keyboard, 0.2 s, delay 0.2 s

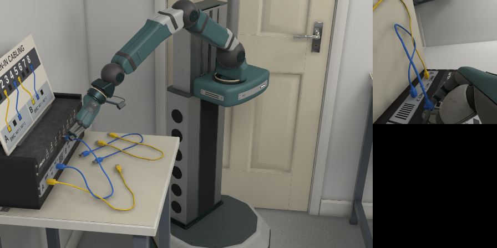R -350 818 1566, -63 78 3, -7 -2 -100, 3, tips 15 34 124, 16 58 125, 7 46 62. Base. Camera 949, 1 44 90, 100 -1 0

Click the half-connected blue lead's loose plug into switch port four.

> a2 x3
